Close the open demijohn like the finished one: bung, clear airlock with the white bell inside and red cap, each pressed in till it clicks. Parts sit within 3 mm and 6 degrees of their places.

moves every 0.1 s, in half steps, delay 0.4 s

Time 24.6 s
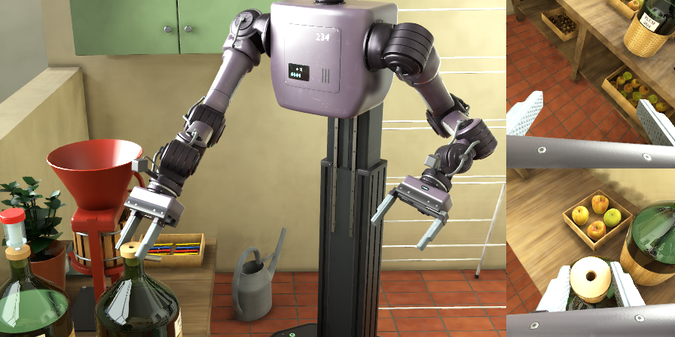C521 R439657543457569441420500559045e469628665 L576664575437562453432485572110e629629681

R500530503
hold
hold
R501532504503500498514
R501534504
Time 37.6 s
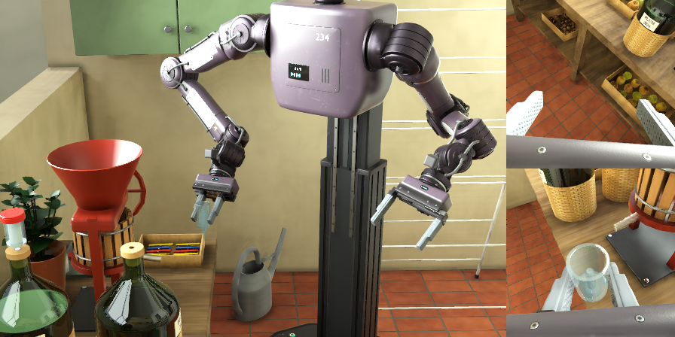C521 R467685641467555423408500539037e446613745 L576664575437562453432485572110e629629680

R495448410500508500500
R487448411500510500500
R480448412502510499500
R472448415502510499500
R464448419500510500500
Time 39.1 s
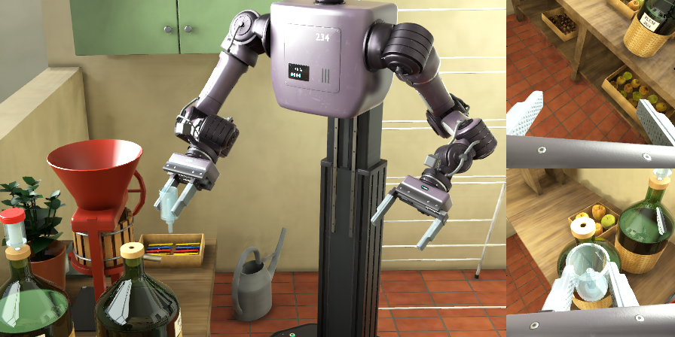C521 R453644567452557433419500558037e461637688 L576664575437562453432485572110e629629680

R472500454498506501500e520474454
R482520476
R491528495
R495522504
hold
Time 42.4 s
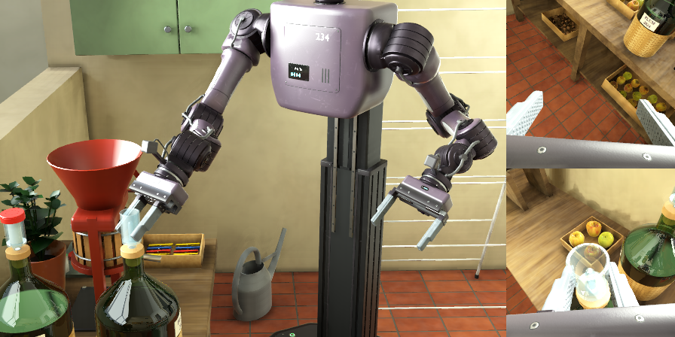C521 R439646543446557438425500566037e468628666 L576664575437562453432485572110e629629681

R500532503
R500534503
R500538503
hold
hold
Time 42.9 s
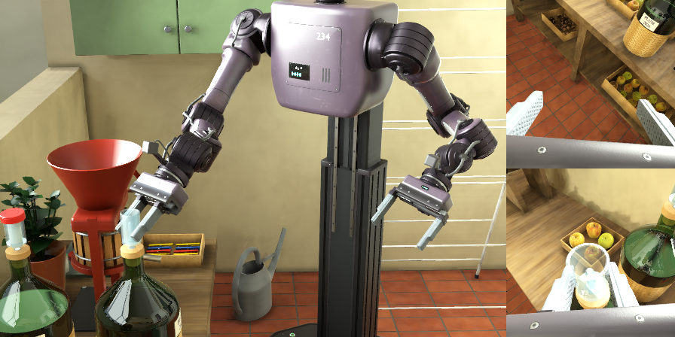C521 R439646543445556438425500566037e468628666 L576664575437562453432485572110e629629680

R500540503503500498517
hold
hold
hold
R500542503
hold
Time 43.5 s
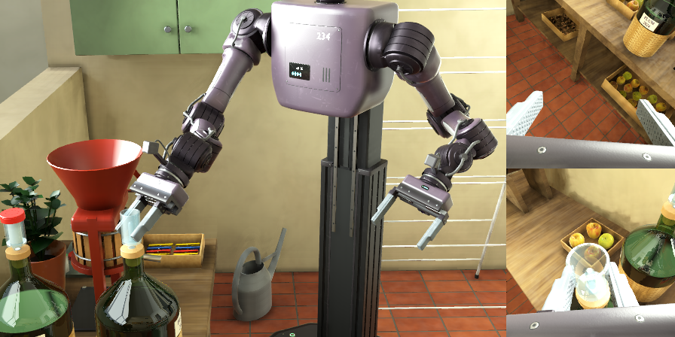C521 R439646543445555438425500566037e468628666 L576664575437562453432485572110e629629680

hold
hold
R501496507500500500500
hold
R501498502
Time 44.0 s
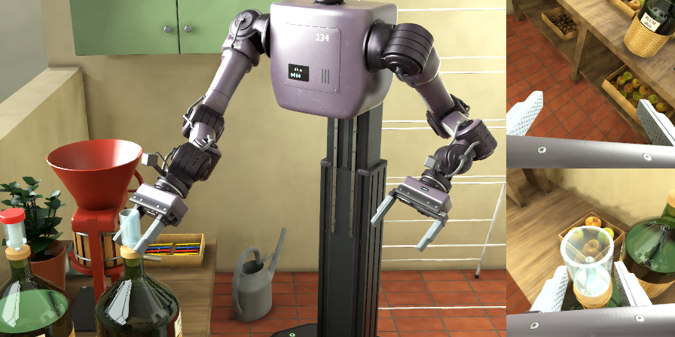C521 R438652542446557439425500566054e468629666 L576664574437562453432485572110e629629680

R511494514
R523488530498500501486
R538486552e490522536
R549490569500498500500
R551506582500494500500
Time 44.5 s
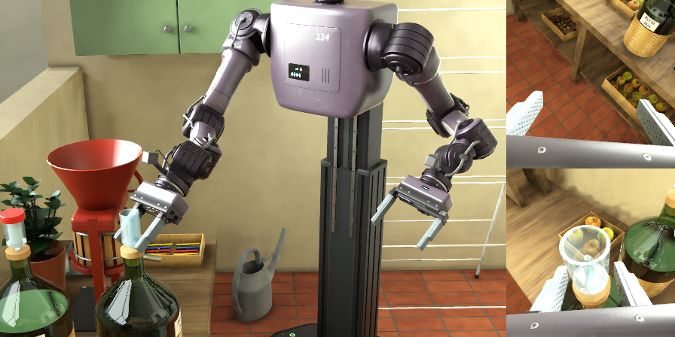C521 R439652543446557439425500566054e468629666 L576664575437562453432485572110e629629681

R548522587500490500500
R545534590500488500500
R545536590498488501500e480514582
R545536590498490501500
R545536590500490500500
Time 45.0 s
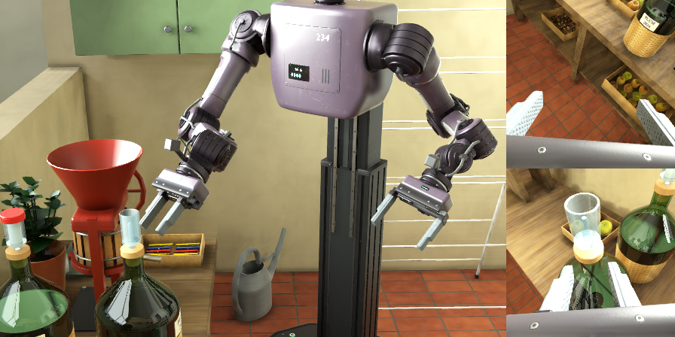C521 R450650558447557437424500564040e463634679 L576664575437562453432485572110e629629681

R542536589500488500500
R540536590500488500500
R536538591498488501500e483486572
R530540593498488501500
R524540596500488500500
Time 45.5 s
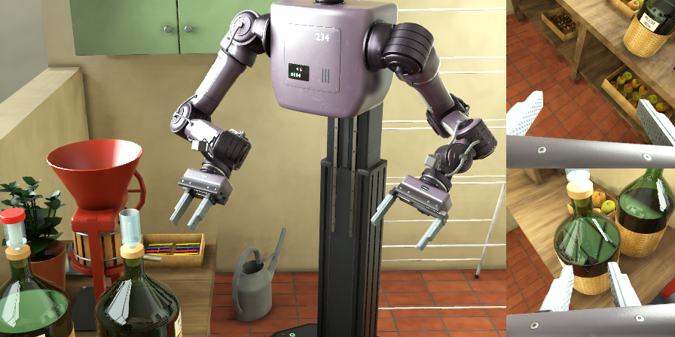C521 R462659582454556431417500556040e456636701 L576664575437562453432485572110e629629680

R515540595500488500500
R505542595498490501500
R497542596498492501500
R488542595500494500500
R481542593
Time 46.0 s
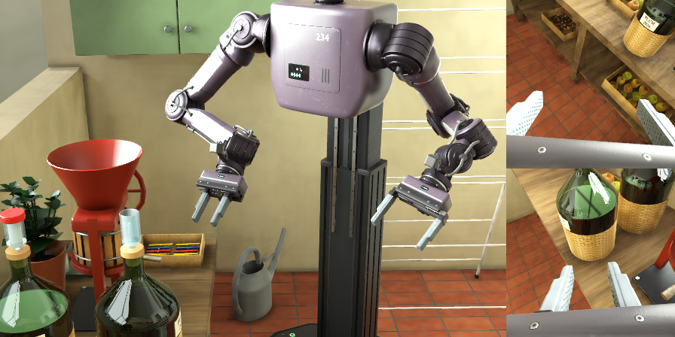C521 R471670607462555426411500546040e451631722 L576664575437562453432485572110e629629680

R472542591
R463542590503500500500
R456540587
R451540584
R446540580
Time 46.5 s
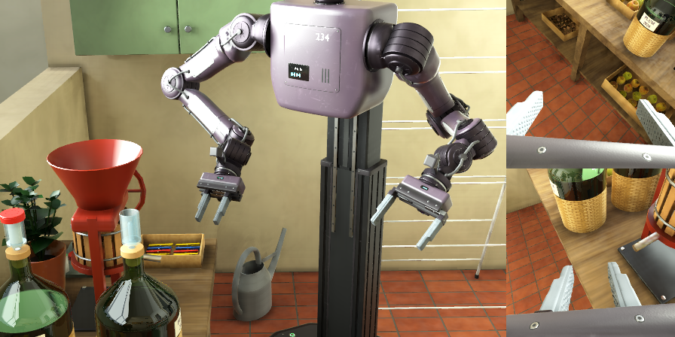C521 R470682633467555423408501539040e446617741 L576664575437562453432485572110e629629680

R441538577
R434534572502500499500
R429532568
R422528563
R417526557500502500500
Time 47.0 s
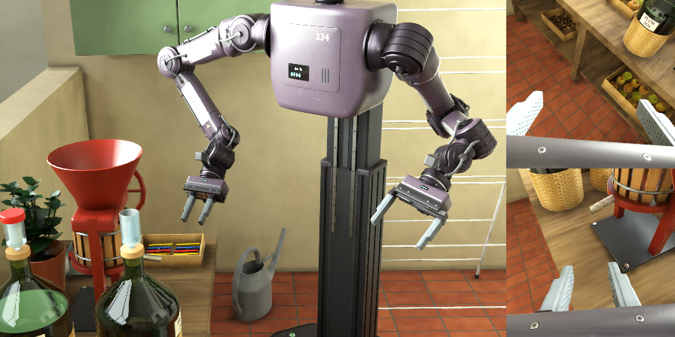C521 R457693657468556424408500539040e443603750 L576664575437562453432485572110e629629680

R413522550503504500500
R408518544503506500500
R403512538500508500500
R402510531500508500500
R400506525501508502500
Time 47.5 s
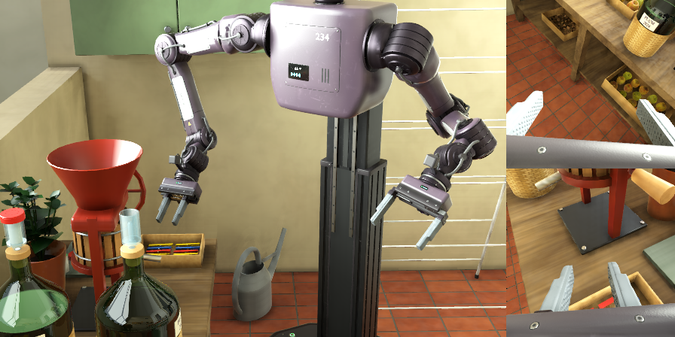C521 R436702675468556424408501540040e442594752 L576664575437562453432485572110e629629680

R398504519503508500500
R397502507502508499500
R398502493500508500500
R403502477501508502500
R410502459503508500500
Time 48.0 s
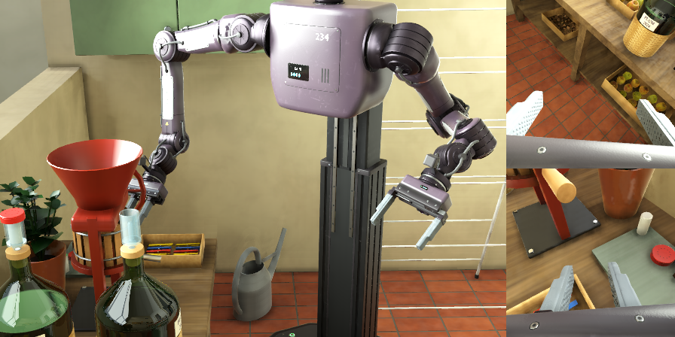C521 R409706685463557427411500545040e441593752 L576664575437562453432485572110e629629680

R423500446502508499500e489530466
R438500440500508500500
R458498446
R477498464503504500500
R492498483
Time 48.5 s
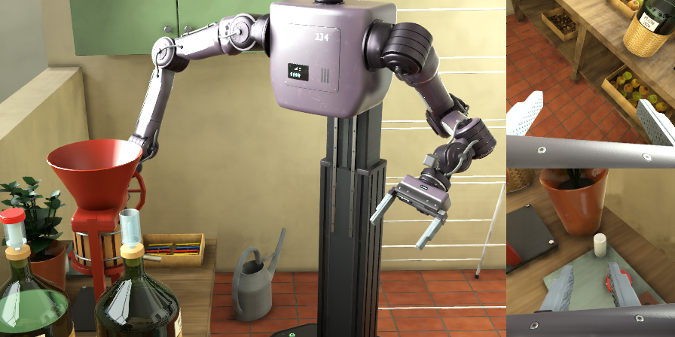C521 R381707681458558430414501552040e440599747 L576664575437562453432485572110e629629680

R501498494
hold
hold
hold
hold
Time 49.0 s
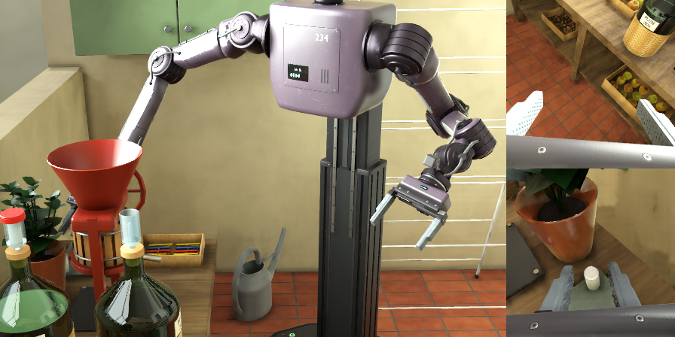C521 R370707669455559432417501555040e438604740 L576664575437562453432485572110e629629680

hold
R504498499
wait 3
R498508491
R492518483
R486530475
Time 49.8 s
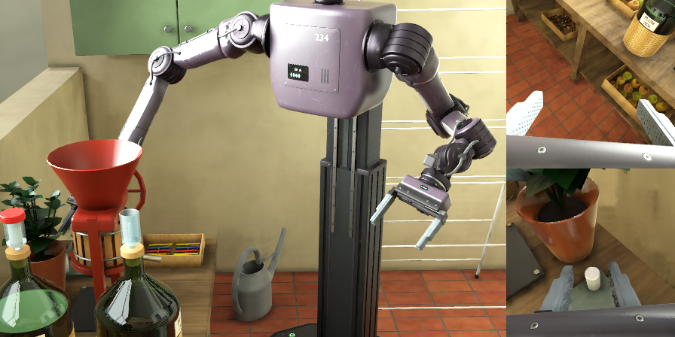C521 R370707669455559433417500555040e438604740 L576664575437562453432485572110e629629680

R483536472498500501500
R488534479
R495530491
R499526498
R501522502
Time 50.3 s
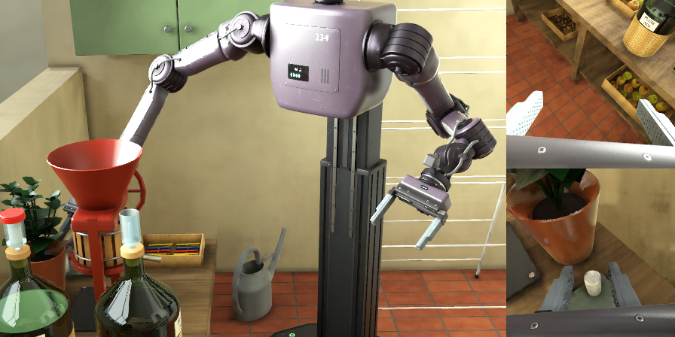C521 R368713665455559432417501555040e439610736 L576664575437562453432485572110e629629680

R503512500
hold
hold
R501496502501500502478
hold
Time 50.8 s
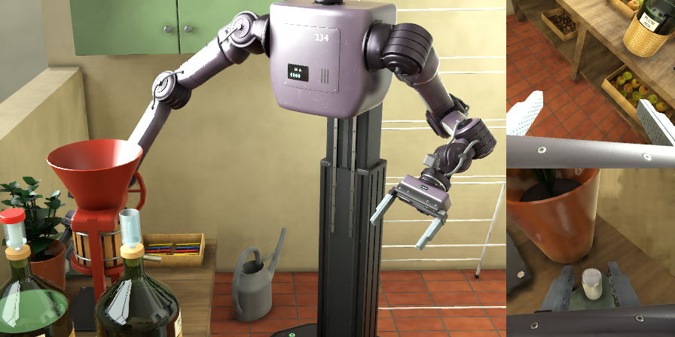C521 R366721663455558432417501555040e442620727 L576664575437562453432485572110e629629680

hold
hold
hold
hold
hold
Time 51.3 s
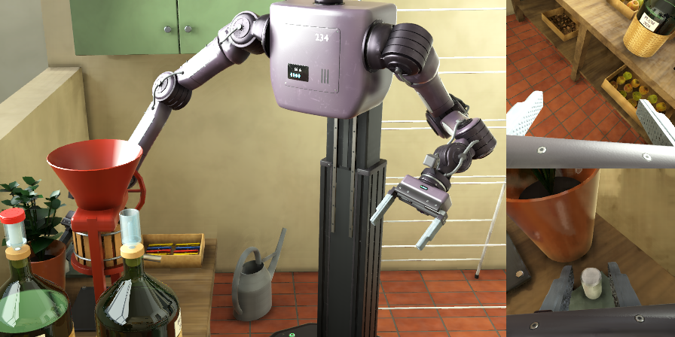C521 R366721663455558432417500555040e442620727 L576664575437562453432485572110e629629680

hold
R503482500500500500494
R505462504
R513444520498498501500
R526440540498496501500
R542454564500494500500
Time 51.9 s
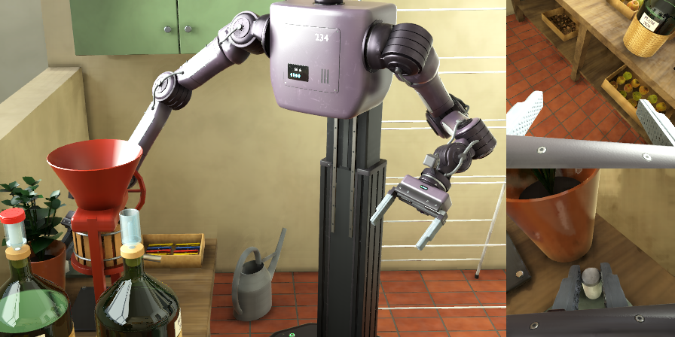C521 R366721662455558432417500555023e442620727 L576664575437562453432485572110e629629680

R556474578499494498500
R572486576497492500500
R585488563498492501500
R596490545498492501500
R604492526498492501500
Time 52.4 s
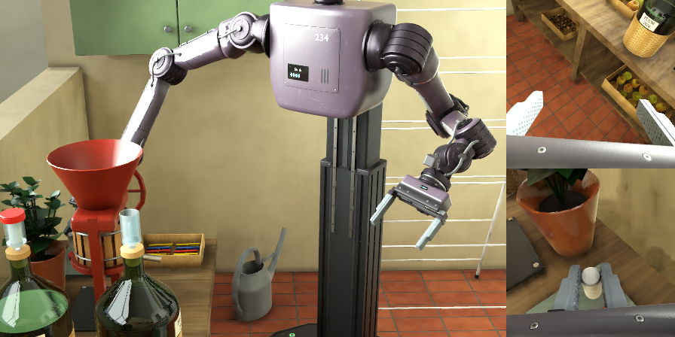C521 R373708673456558431415499553023e439605741 L576664575437562453432485572110e629629680

R609496506500492500500
R608496492499492498500
R606494483497494500500
R607492478498494501500
R605488469500492500500
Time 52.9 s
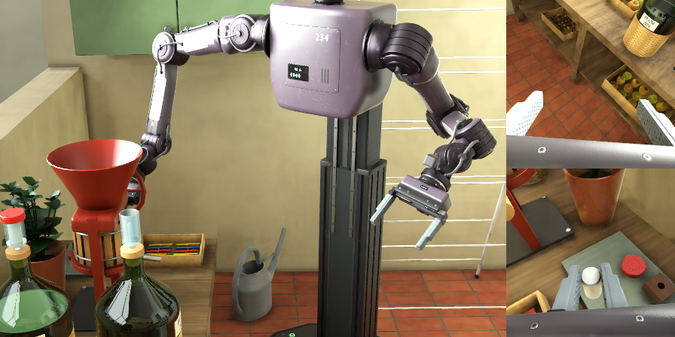C521 R398706686461557428412500547023e440594750 L576664575437562453432485572110e629629680

R600484462500492500500
R597480455498494501500
R593476450
R587472442
R582470436
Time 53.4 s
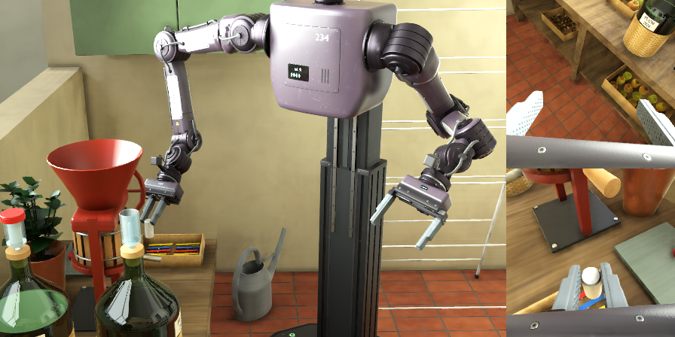C521 R427704680466557425409500541023e441593752 L576664575437562453432485572110e629629680

R576466431497498500500e503532485
R567462427
R561460422
R557458420
R551456419498500501500
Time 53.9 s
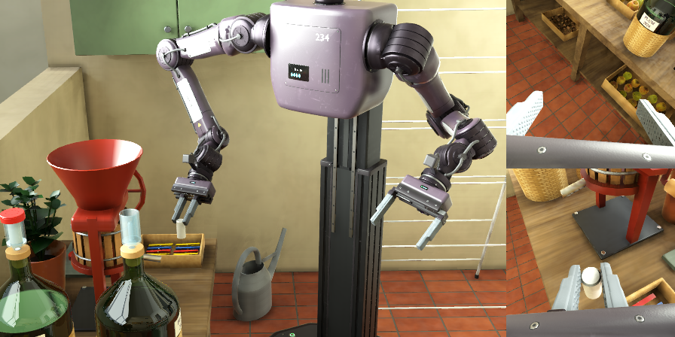C521 R451697664467556424408500540023e443598752 L576664575437562453432485572110e629629680

R544454417
R538450415
R532446414
R524444413497502500500
R515442412
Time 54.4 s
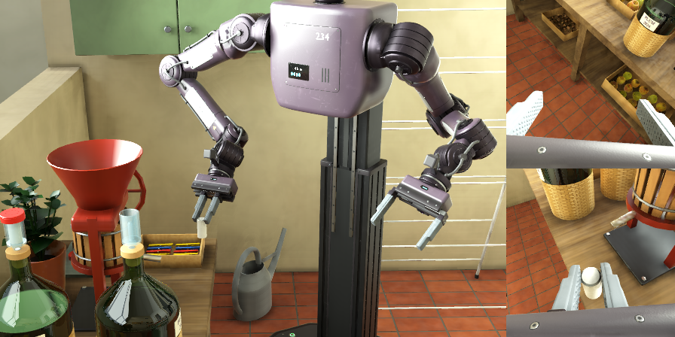C521 R466685642467555423408500539023e445610746 L576664575437562453432485572110e629629680

R505442415500504500500
R498440416502506499500
R489438417502508499500
R482438418500508500500
R474438421500508500500
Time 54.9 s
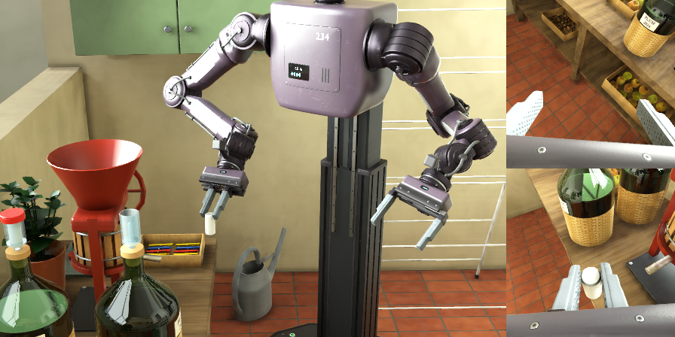C521 R473670618466555423409500541023e448624733 L576664575437562453432485572110e629629680

R469436425502508499500
R465436426502506499500
R461438427500506500500
R459438428499506498500
R459436428499506498500
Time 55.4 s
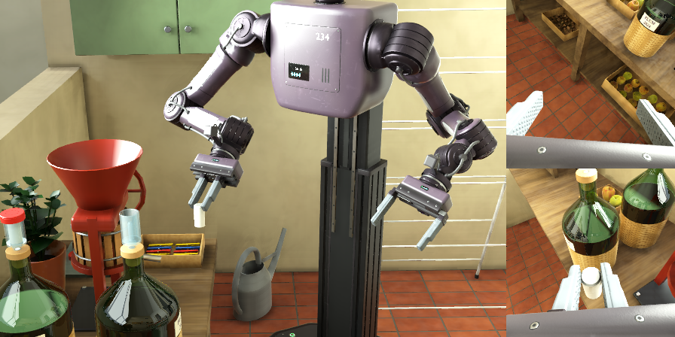C521 R468654594461556427412500547023e451632714 L576664575437562453432485572110e629629680

R459438428500508500500
R459436428500508500500
R459436428500506500500
R459438428500506500500
R457436429500506500500
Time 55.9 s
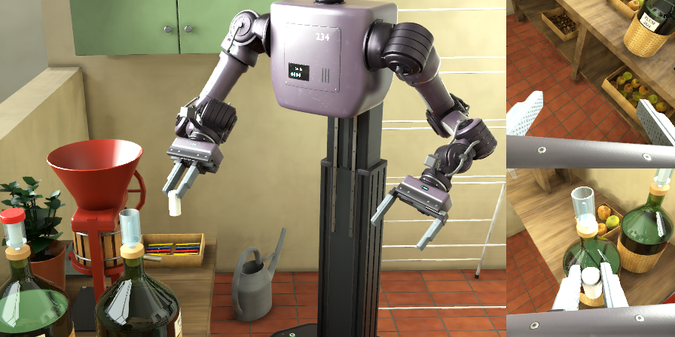C521 R456637573457557430415501553023e460638696 L576664575437562453432485572110e629629680

R460440432500506500500
R466464440500506500500
R472490454500506500500
R483514475
R494526495
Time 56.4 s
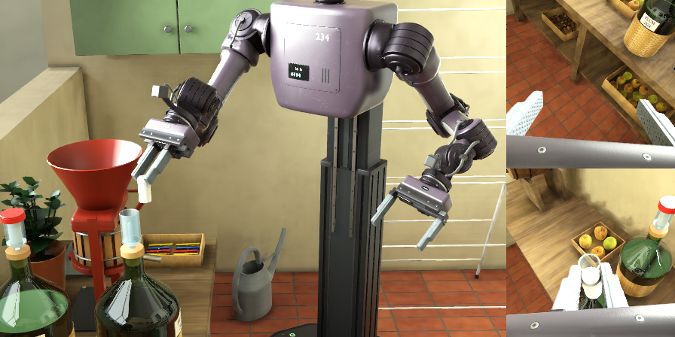C521 R445620552452558434419500559023e464630672 L576664575437562453432485572110e629629680

R498522504
hold
hold
hold
hold
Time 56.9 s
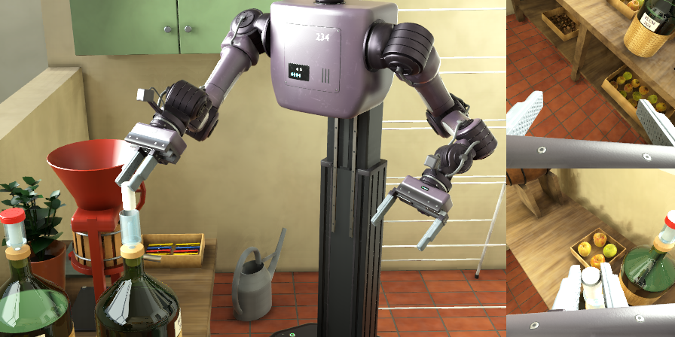C521 R440621543450558436421500561023e465623662 L576664575437562453432485572110e629629681

R498498504
R496496505
hold
R499498506
hold
hold
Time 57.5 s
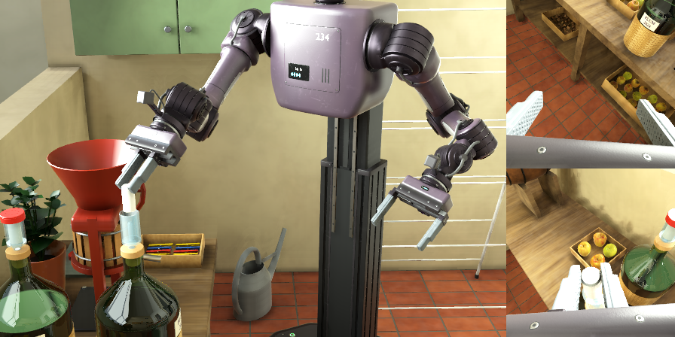C521 R440622543450558436421500561023e465623663 L576664575437562453432485572110e629629681

R498506504
R498514504e507508502
R498524504
R500528503
R500530503
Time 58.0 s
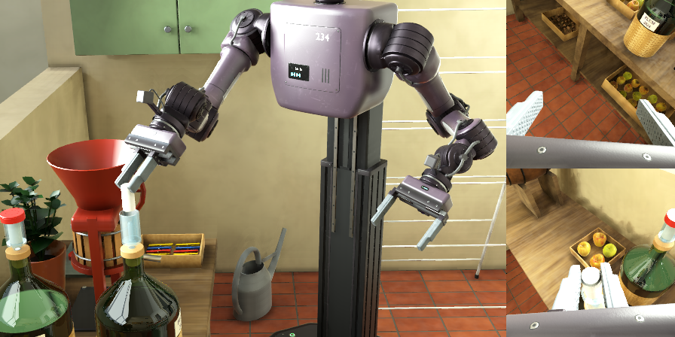C521 R440622544450558436421500561023e465623663 L576664575437562453432485572110e629629681

R500526503
R500522503
R500516503
R498508504
hold
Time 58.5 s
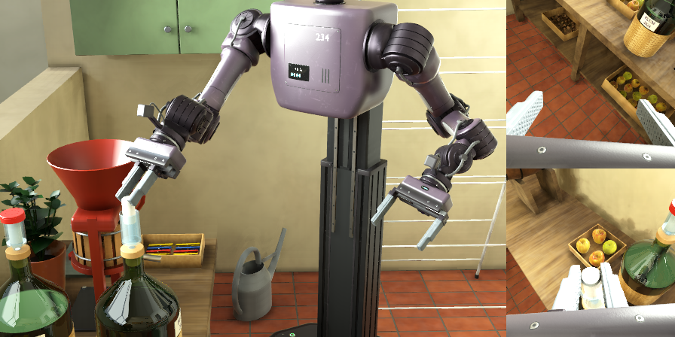C521 R439629544450558436421500561023e466625665 L576664575437562453432485572110e629629681

hold
R501498504
R501498504500500500510
hold
hold
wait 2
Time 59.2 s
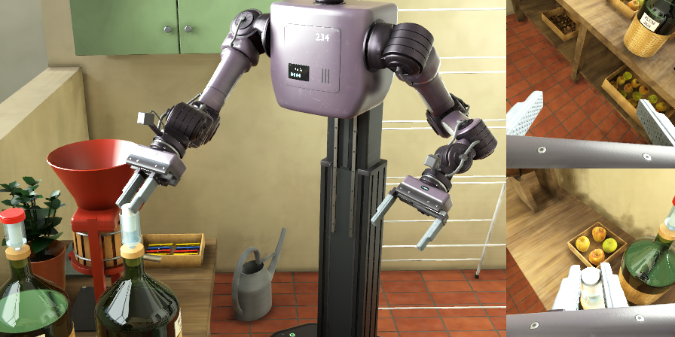C521 R439632544450558436421500561023e466626666 L576664575437562453432485572110e629629681

hold
R509494515
R522488531500500500526
R536490553
R548496572500498500500
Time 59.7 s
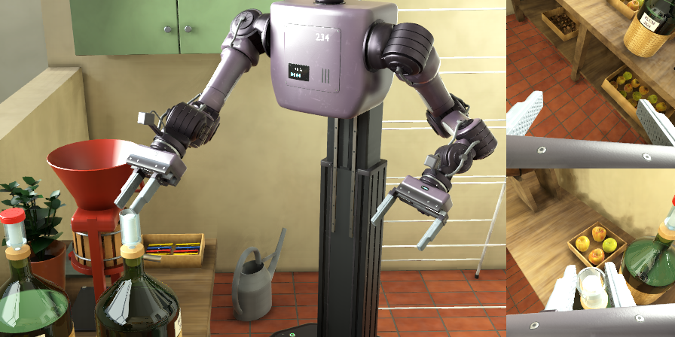C521 R439632544450558436421500561033e466626666 L576664575437562453432485572110e629629681

R553520581502496499500e490534561
R550542580503492498500
R549556579505492496500
R547558580506492498500
R546558578504492499500
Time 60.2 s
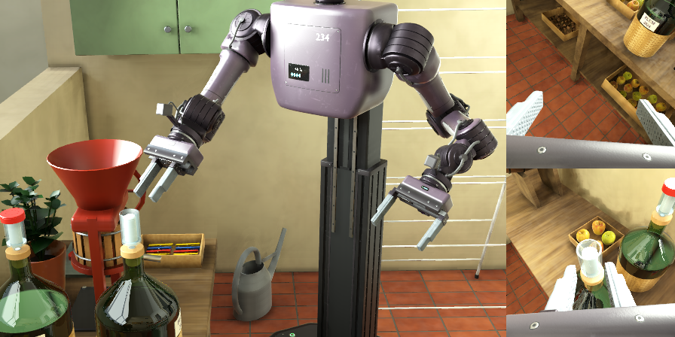C521 R448631556451558435420500560040e462630674 L576664575437562453432485572110e629629681

R546558578503492498500
R547560580505490496500e488502573
R547558580505490496500e484496568
R543558581505492496500e475486565
R535560584506492498500e474478564
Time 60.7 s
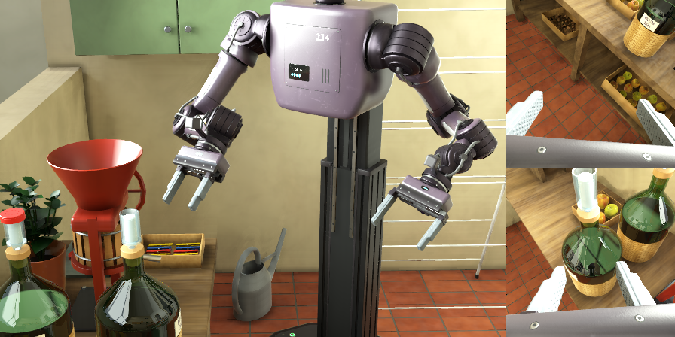C521 R462646578457562434416499554059e459637694 L576664575437562453432485572110e629629680

R528560585504490499500e478474566
R524560586503490498500e480472569
R516560589505490496500
R507558591505492496500
R497556591503494498500
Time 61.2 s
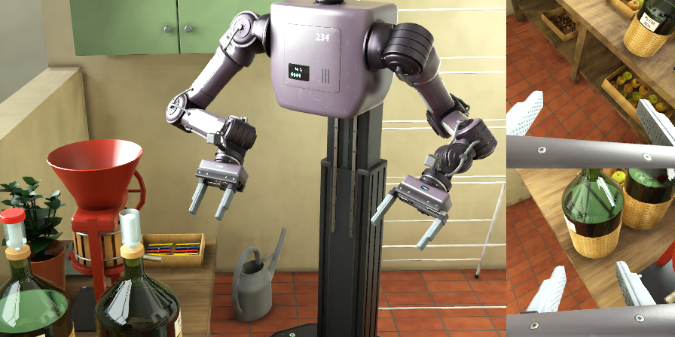C521 R473663600465566433411499546059e452634713 L576664575437562453432485572110e629629680

R489556590
R480554589
R471552586
R462550585
R457548584
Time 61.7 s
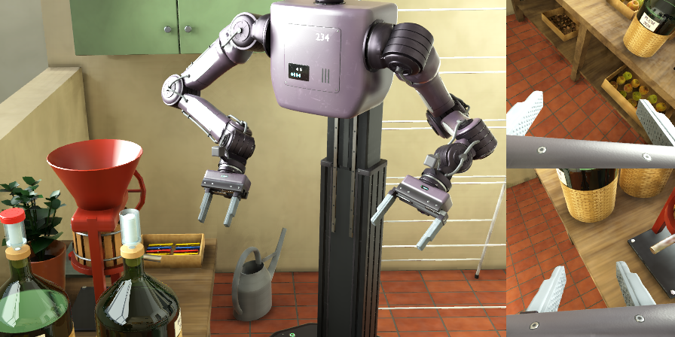C521 R475679624472569433408500539059e447624733 L576664575437562453432485572110e629629680

R451544584
R446544580503500500500
R441542577
R435538573
R429536568
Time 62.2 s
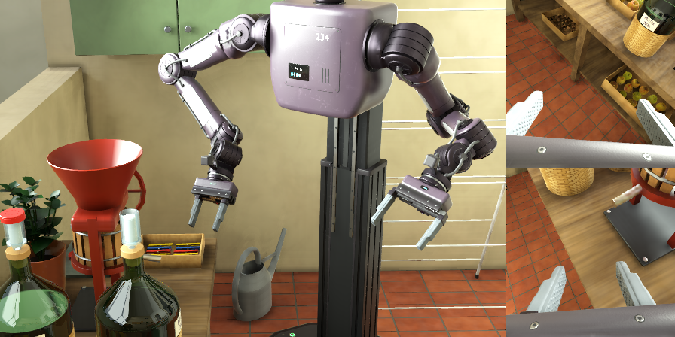C521 R465693648472569433408501539059e444609746 L576664575437562453432485572110e629629680

R424534562
R419530558
R415528554502502499500
R410526547504504499500
R407522540504506499500
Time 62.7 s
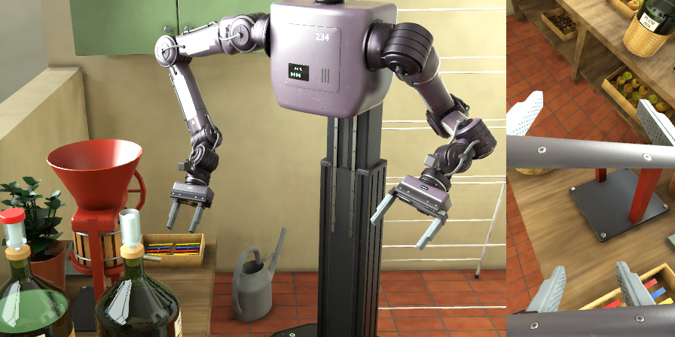C521 R447705668472569434408500539059e442597751 L576664575437562453432485572110e629629680

R402518533504506499500
R400516528506506498500
R398512522506506498500
R397508514504506499500
R397508512506506498500
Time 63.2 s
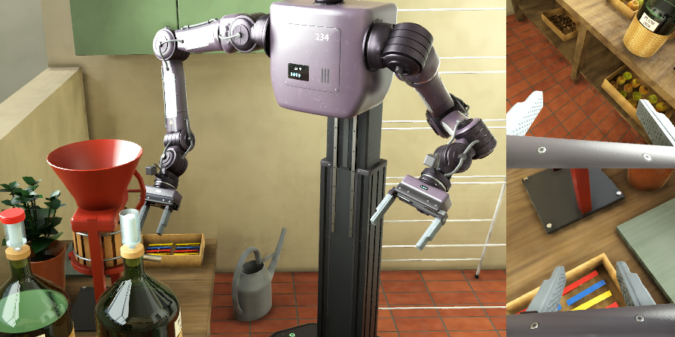C521 R422712681471571436409500542059e441592752 L576664575437562453432485572110e629629680

R396506510506506498500
R402504511504506499500
R411504509504504499500
R432502507503504498500
R457500506
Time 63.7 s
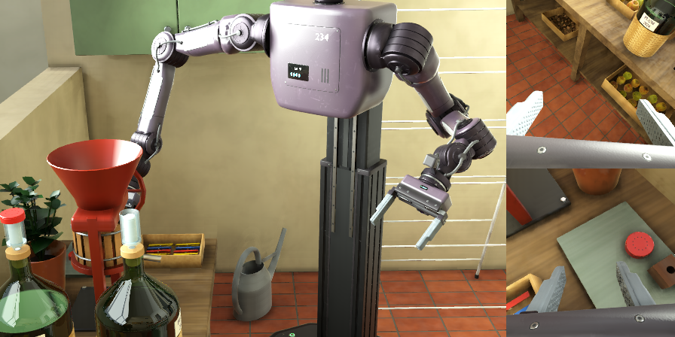C521 R393716686469575441412500547059e440595749 L576664575437562453432485572110e629629680

R481500502
R496498501
R502496499501500502500
hold
R503498500
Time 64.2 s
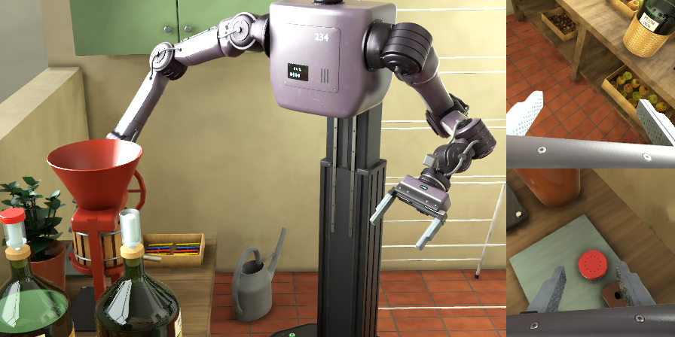C521 R373717688469577444413501550059e439602744 L576664575437562453432485572110e629629680

hold
hold
R503498500
R504498499
hold
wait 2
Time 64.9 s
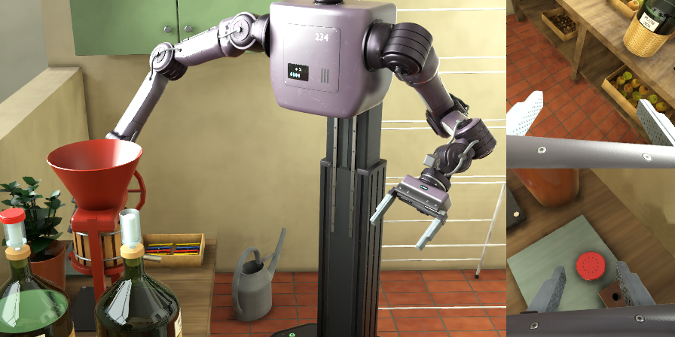C521 R373717688468577445413500550059e439602743 L576664575437562453432485572110e629629680

R498508491
R492520483
R489530476
R486536473
R491536479
R496530488
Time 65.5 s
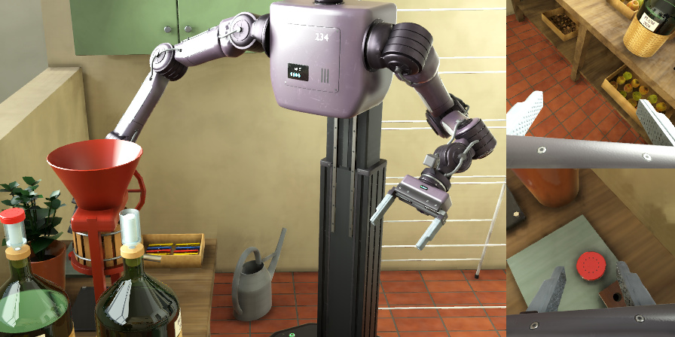C521 R373718687468577444413500550059e439603743 L576664575437562453432485572110e629629680

R500526497
R502522499
R501512502
hold
hold
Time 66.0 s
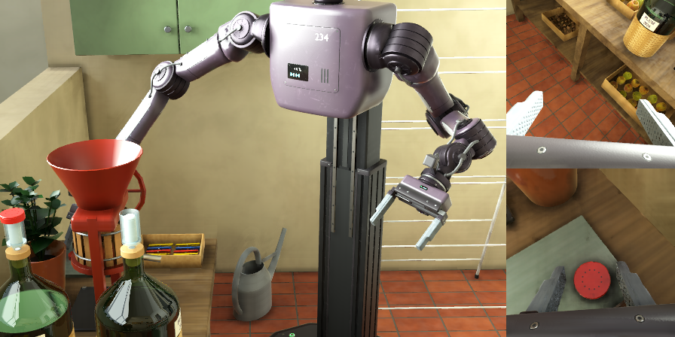C521 R370728682468577444413500550059e441615733 L576664575437562453432485572110e629629680

R503498500500500500460
R503498500500500500460
R502498499500500500460
hold
R503496500500500500460
R503496500500500500490
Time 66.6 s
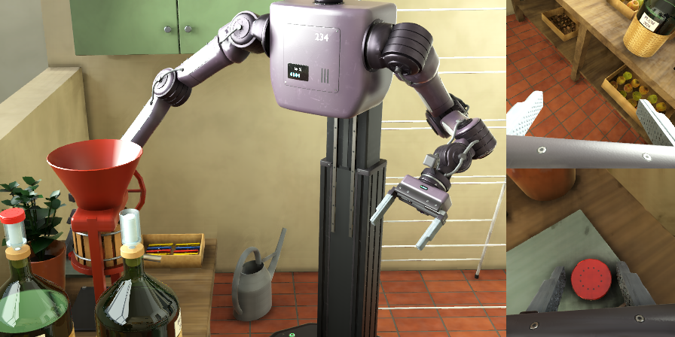C521 R370731682468577444413500550059e442619730 L576664575437562453432485572110e629629680

R501498502500500500490
R503498500498500501490
hold
hold
hold
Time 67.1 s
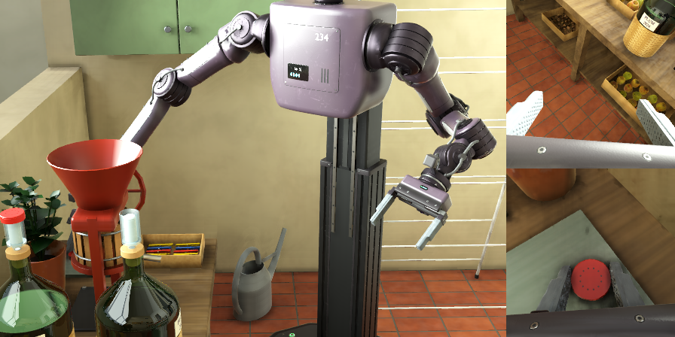C521 R370731681469577445413500550045e442618730 L576664575437562453432485572110e629629680

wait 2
R503480500
R506462501
R517440502498500501500
R538428500498498501500
R570444501496496501500
